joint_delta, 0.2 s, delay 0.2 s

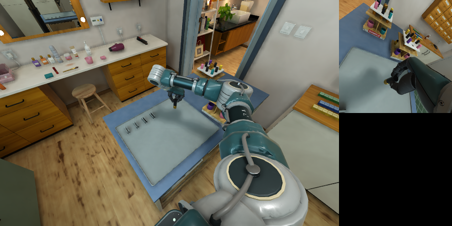R joints 63 58 -66 87 47 -113 129, 554 -432 194, 1 0 -100, -32 -95 -1, 12, tips 16 32 124, 23 59 125, 7 60 125, -10 43 56, -22 42 51. Torso joints 852. Base. Head -39 48. Camera 158 -55 711, 50 -42 -76, -63 -78 2

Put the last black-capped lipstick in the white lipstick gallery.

R491608528494538503481488t500517495i499493497m499490496r500500500l501499501 B500500500
